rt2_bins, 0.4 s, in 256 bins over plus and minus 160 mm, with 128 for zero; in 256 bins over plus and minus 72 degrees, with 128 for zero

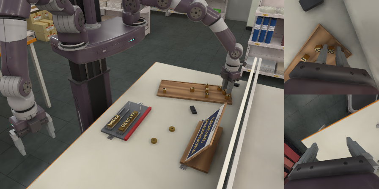R 293 -521 173, -1 1 -100, 0 100 1, 94. L 533 402 40, -1 0 -100, 89 -46 -1, 29. Base. Camera 945 -686 751, -57 59 -57, 73 69 -2

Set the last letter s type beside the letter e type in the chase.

0 128 128 128 128 128 128 0 128 128 122 128 128 128 255 128 128 128
